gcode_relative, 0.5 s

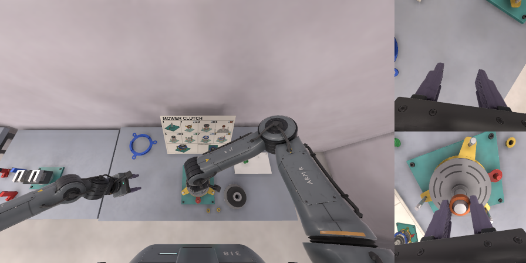R 240 -5 142, 0 0 -100, -99 12 0, 34. L 242 320 158, 12 -33 -94, -94 -34 0, 55. Base. Head 0 67. Camera 218 0 901, 39 0 -92, 0 -100 0

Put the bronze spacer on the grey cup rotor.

T1 G91 G1 X0.1 Y-0.1 Z-36.9 A0.0 B0.0 C0.0 S24.1
